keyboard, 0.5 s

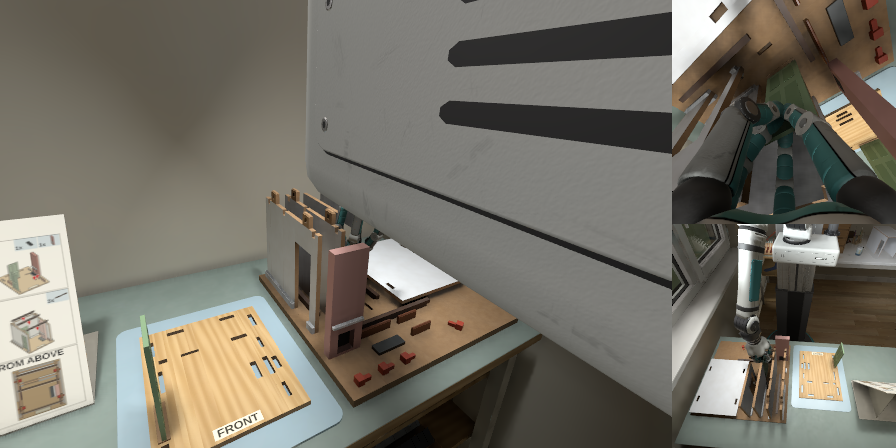R 64 298 628, -10 99 -7, -84 -12 -52, 18, tips 0 -13 147, 7 -3 150, 10 16 146, -10 16 147, -8 -3 147. Base. Camera 469, 2 36 93, 100 -5 0

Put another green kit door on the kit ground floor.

> r25 x15 little 0 -1 -1
